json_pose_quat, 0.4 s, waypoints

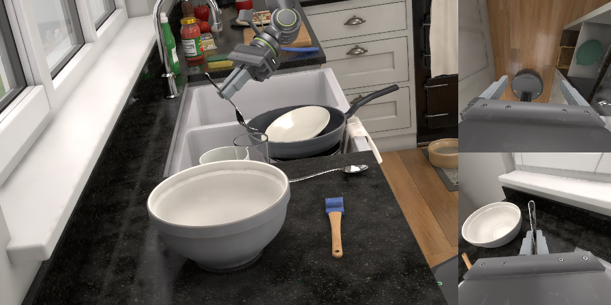R 368 -744 224, 54 -70 -47, -79 -61 0, 8. L 596 -68 224, 0 0 -100, 0 -100 0, 110. Camera 1677 -661 641, -92 -7 -39, -1 99 -15
{"right": {"position": [0.368, -0.744, 0.224], "rotation": [0.226, 0.769, -0.378, 0.464], "gripper": 0.008}, "left": {"position": [0.596, -0.068, 0.224], "rotation": [0.001, -1.000, -0.001, 0.001], "gripper": 0.110}}

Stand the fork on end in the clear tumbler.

{"right": {"position": [0.365, -0.745, 0.214], "rotation": [0.230, 0.769, -0.376, 0.463]}, "left": {"rotation": [0.000, -1.000, -0.001, 0.001]}}
